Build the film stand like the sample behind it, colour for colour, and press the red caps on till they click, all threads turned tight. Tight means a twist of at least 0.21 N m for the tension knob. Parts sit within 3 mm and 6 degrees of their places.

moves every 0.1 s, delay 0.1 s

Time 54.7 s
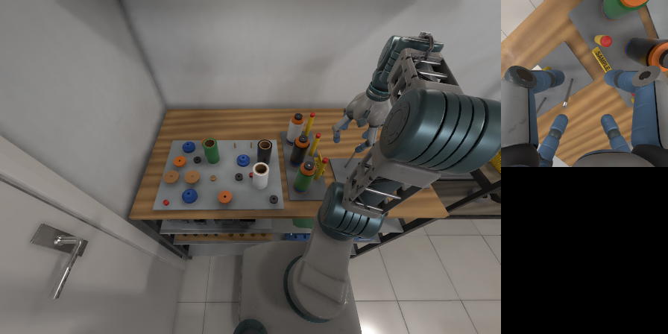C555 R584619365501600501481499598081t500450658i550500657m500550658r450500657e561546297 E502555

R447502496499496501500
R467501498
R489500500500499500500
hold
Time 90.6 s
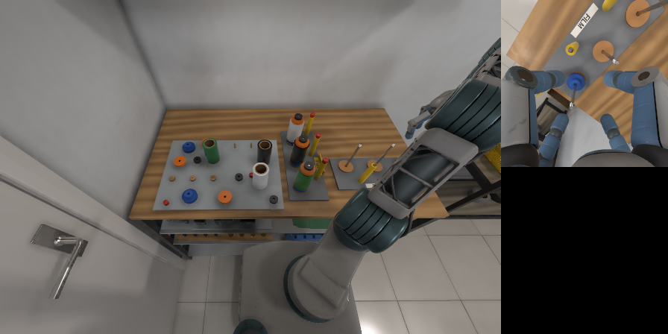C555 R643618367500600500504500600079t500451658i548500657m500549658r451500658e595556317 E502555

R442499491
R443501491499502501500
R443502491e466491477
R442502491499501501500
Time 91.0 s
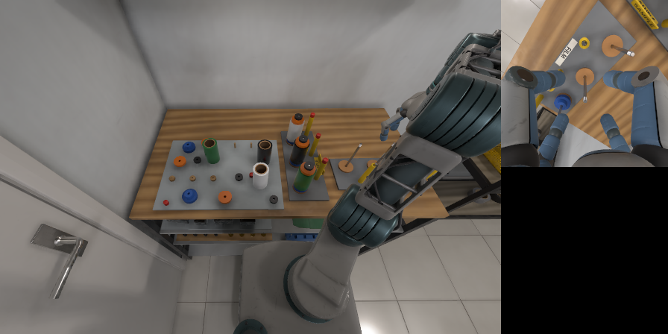C555 R620618363501600501507499600079t500451658i548500657m500549658r451500658e577548307 E502555

R443501491500501501500
R442501492500502501500
R442502491
R443502491499501501500
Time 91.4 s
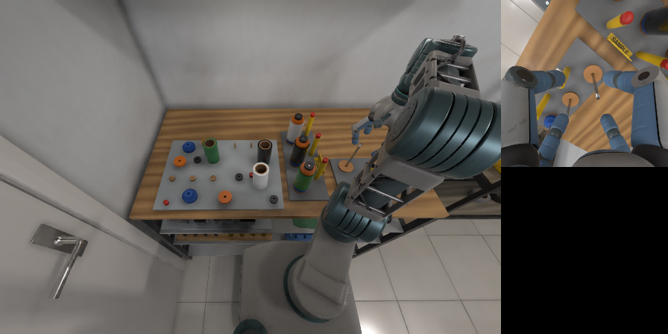C555 R598618360501600501508499600079t500451658i548500657m500549658r451500658e563546297 E502555

R443501491499502501500
R443501492
R443501491500501501500
R442501491500501501500
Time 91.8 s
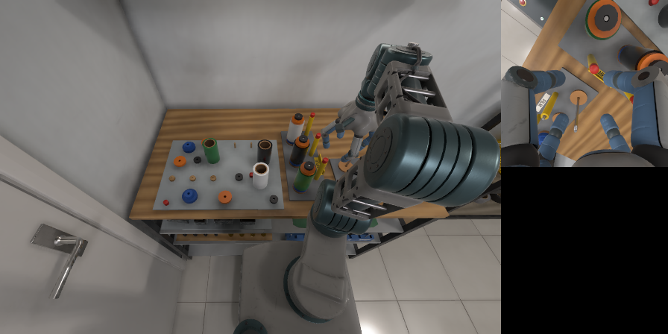C555 R571619355501600500511499599079t500451658i548500657m500549658r451500658e552547287 E502555

R442501491499502501500
R443502492
R443502492500501501500
R443503491500501501500
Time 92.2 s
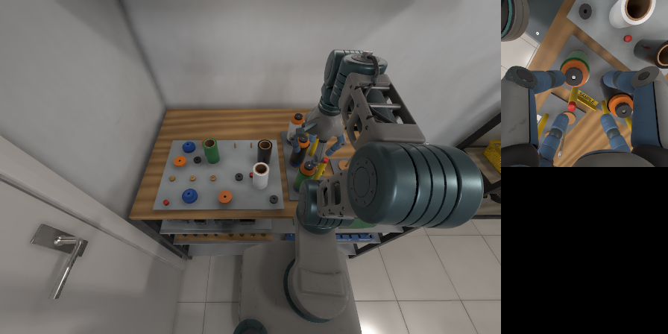C555 R547620351500600500513500599079t500451658i548500657m500549658r451500658e545550280 E502555

R443505491500502500500
R444509492
R444513492500501501500
R445516491500501501500
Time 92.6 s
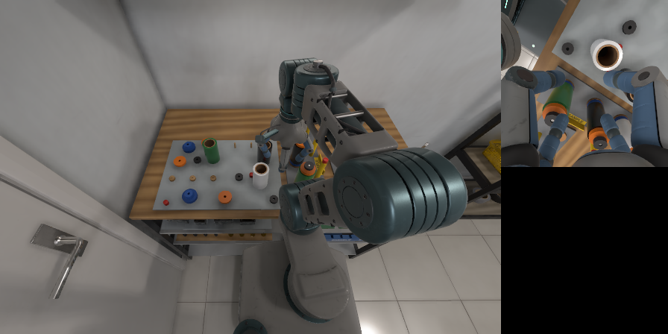C555 R523623347501600500515499599079t500451658i548500657m500549658r451500658e541551277 E502555

R446518491499502501500
R446518492
R446518492500501501500
R446518492501501501500
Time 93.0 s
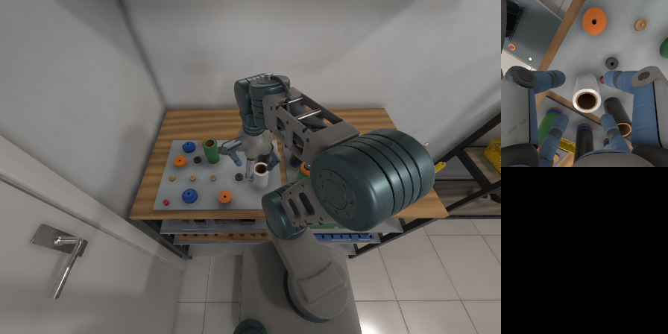C555 R500630343501600500518500598079t500451658i548500657m500549658r451500658e535549281 E502555

R445518492
R445518493500502501500
R446518493
R446518492500501501500
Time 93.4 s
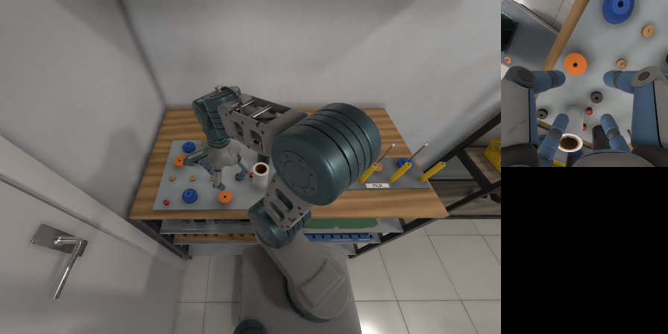C555 R478638339501600500520500598079t500451658i548500657m500549658r451500658e523546288 E502555

R445518492500501502500
R447518493501501502500
R452516494501501501500
R459513495500501501500
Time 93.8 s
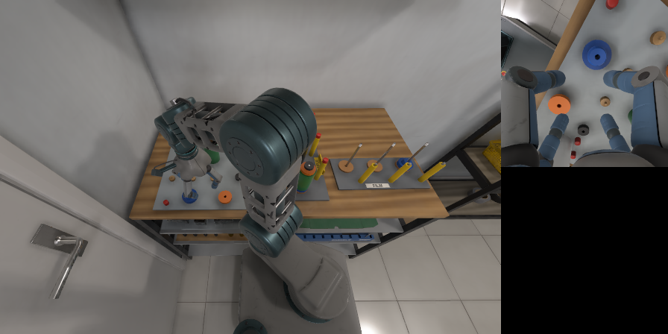C555 R458645336501600500522500598079t500451658i548500657m500549658r451500658e507546295 E502555

R469510496500501501500
R481507498
R492503499
hold
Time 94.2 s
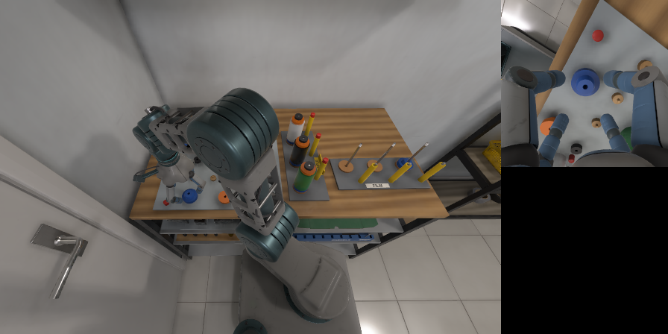C555 R444649333501600500523500597079t500451658i548500657m500549658r451500658e495548298 E502555

hold
hold
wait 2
R500499501
hold
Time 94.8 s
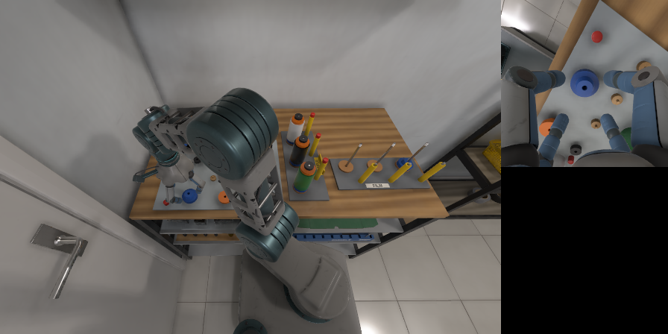C555 R444649333500600500523500597079t500451658i548500657m500549658r451500658e495549298 E502555

hold
hold
R501514500t500505500i495500500m500495500r505500500
R501528500
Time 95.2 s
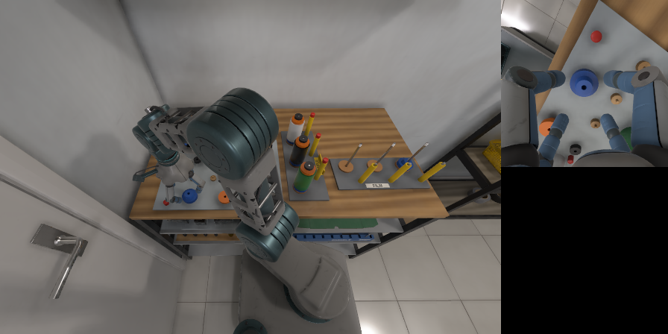C555 R444650334500600500523500597079t500451658i548500657m500549658r451500658e495549298 E502555

R500532500t500505500i495500500m500495500r505500500
R500526500t500505500i495500500m500494500r506500500
R500518499t500505500i495500500m500494500r506500500
R501512500t500505500i495500500m500494500r506500500
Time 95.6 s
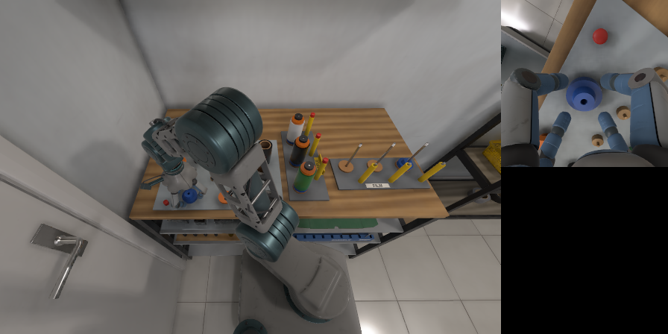C555 R444661334500600500523500597068t500457658i543500657m500544658r457500658e490551301 E502555

R500506500t500505500i495500500m500494500r506500500
R500502500t500505500i495500500m500494500r506500500
Rt500505500i495500500m500494500r506500500
Rt500501500i495500500m500498500r501500500
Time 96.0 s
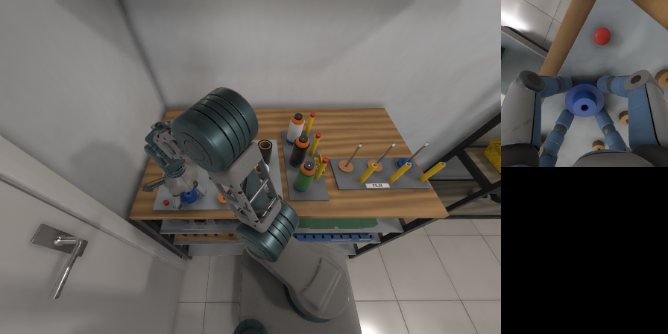C555 R444664334500600500523500597055t500463658i537500657m500537658r464500658e488552303 E502555

Rt500504498i494500498m500493497r507500497
Rt500509497i487500496m500486495r514500495
Rt500513495i481500493m500480492r520500492
R501496500
R502490500i482500493
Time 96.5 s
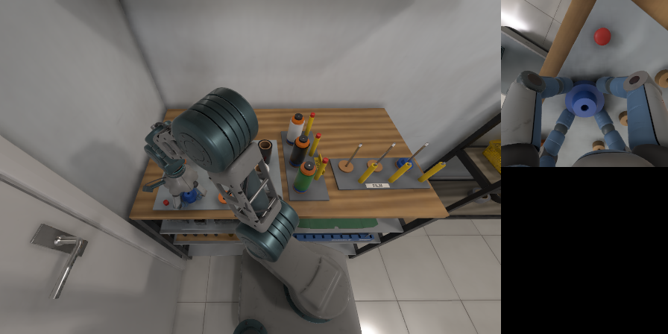C555 R444664334500600500523500597051t500465657i535500657m500535657r466500657e489552302 E502555

R506480501
R513471503
R525468505500499500500
R539472507
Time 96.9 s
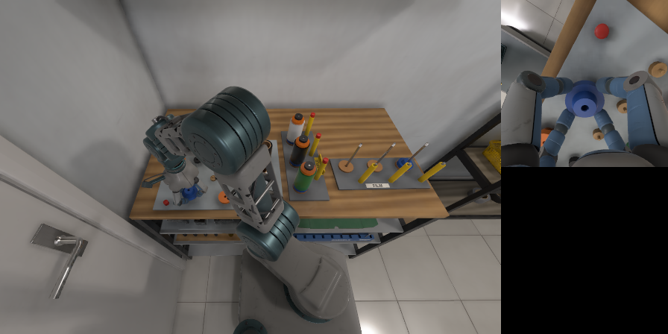C555 R446658334500600500523500597050t500465657i535500657m500535657r466500657e494549300 E502555

R548477509500499500500
R552480510500498499500
R552481510
R551481510499499499500
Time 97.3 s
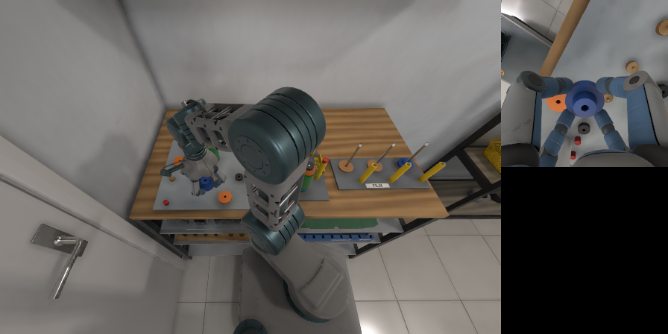C555 R462647337499600501521500598050t500465657i535500657m500535657r466500657e511546294 E502555

R552481510499498500500
R552481510
R552481509500499499500
R551481509500498499500
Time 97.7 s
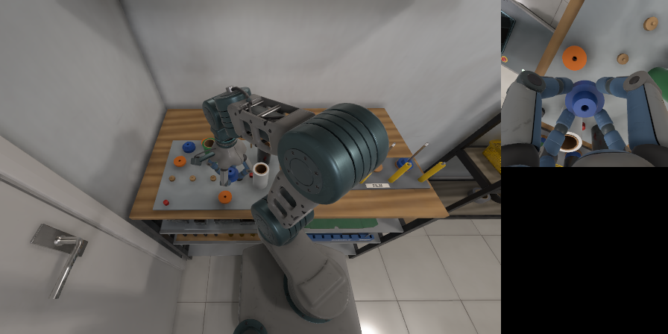C555 R484639341499600500518500598050t500465657i535500657m500534657r466500657e526547287 E502555

R551481510
R552481510499498499500
R552481510
R552481510500498499500
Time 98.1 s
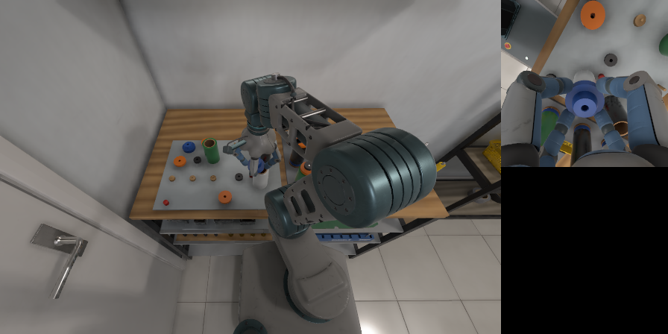C555 R508630346499600500516500599050t500465657i535500657m500534657r466500657e536549281 E502555

R552482510
R552484510500499499500
R553487510500499499500
R554492511500498499500
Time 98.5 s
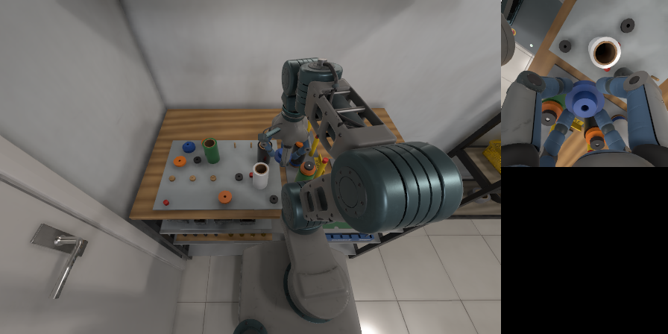C555 R527623350499600500514500599050t500465657i535500657m500534657r466500657e541550279 E502555

R554496511
R554499511500498499500
R555500510
R555500510500498500500
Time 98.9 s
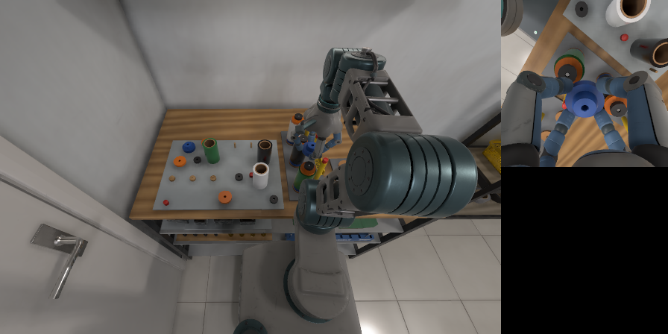C555 R553620355500600500511500599050t500465657i535500657m500534657r466500657e546549283 E502555

R554500510
R554500510500498499500
R554500510
R554499511500499499500
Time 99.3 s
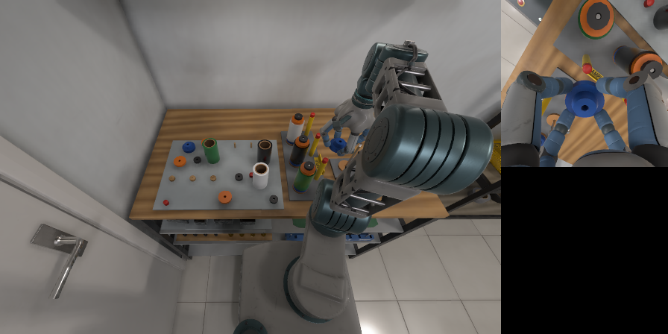C555 R576620359499600500508500600050t500465657i535500657m500534657r466500657e553546292 E502555

R555499511501498499500
R554500510501498499500
R554500510
R554500511500499499500
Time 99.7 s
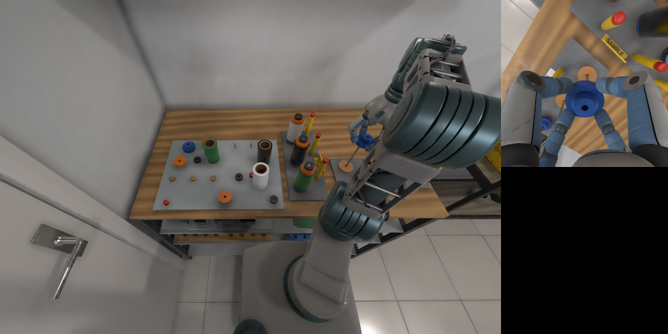C555 R599620364500600500505500600050t500465657i535500657m500534657r466500657e564546301 E502555

R552502510500498499500
R547505509
R538508507501499500500
R528510506501499500500
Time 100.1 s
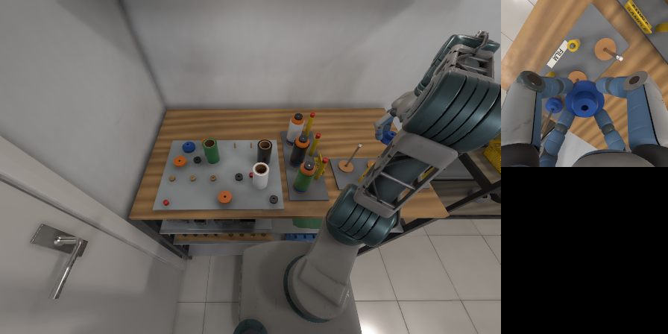C555 R621621368500600499503501600050t500465657i535500657m500534657r466500657e578549311 E502555

R517508503
R507504501
R501500500
R499499500500500499500
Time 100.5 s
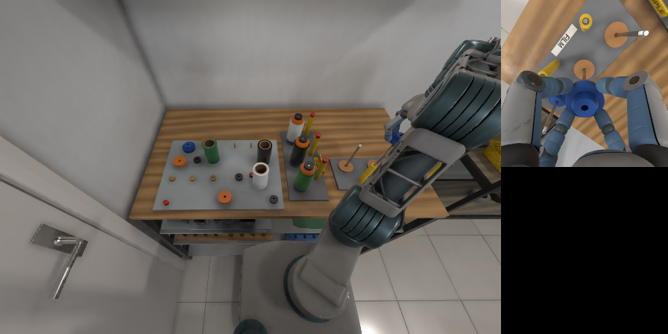C555 R629624370499600500502500600050t500465657i535500657m500534657r466500657e584551314 E502555

Rt500511497i481500493
hold
R500501500
R501503500
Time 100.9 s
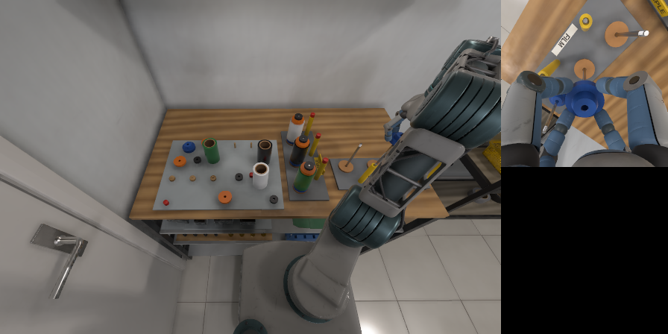C555 R629624370500600500502500600050t500465657i535500657m500534657r466500657e584551314 E502555

R501506500
R500510500
R500513500
R500519500
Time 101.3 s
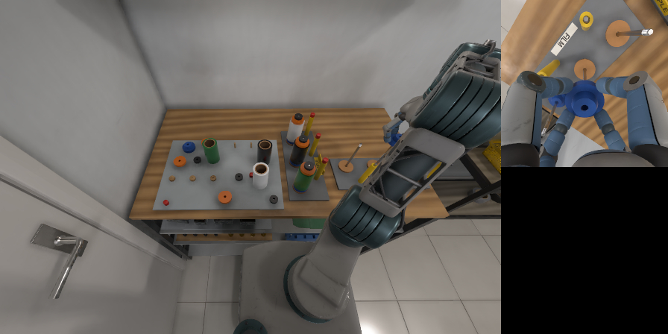C555 R629627370500600500502500600050t500465657i535500657m500534657r466500657e584551314 E502555

R500525500
R500533500
R500539500
R500539500
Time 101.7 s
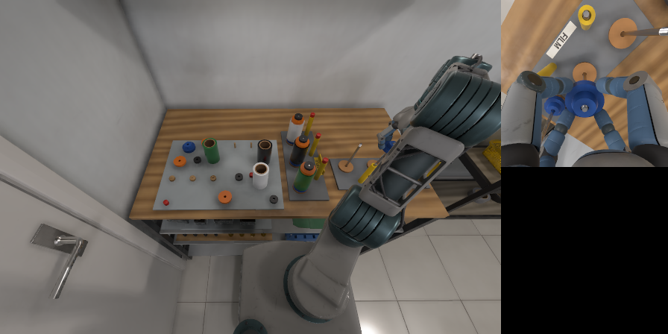C555 R629637370500600500502500600050t500465657i535500657m500534657r466500657e585552316 E502555

R500534500
R500527500
R500519500
R500510500
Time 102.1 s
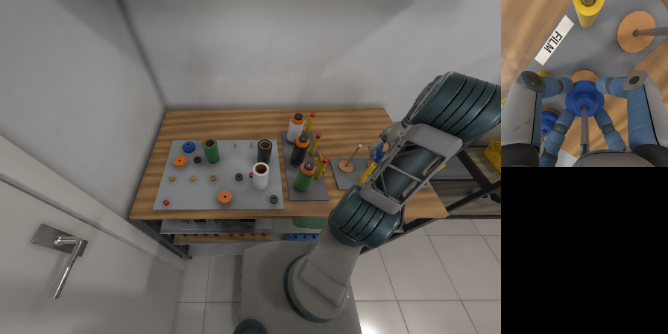C555 R629652370500600500502500600050t500465657i535500657m500534657r466500657e588554320 E502555

hold
hold
hold
R500500500500501500500t500506498i490500496m500491497r509500497
R500500500500502500500t500501500i501500500m500501500r501500500
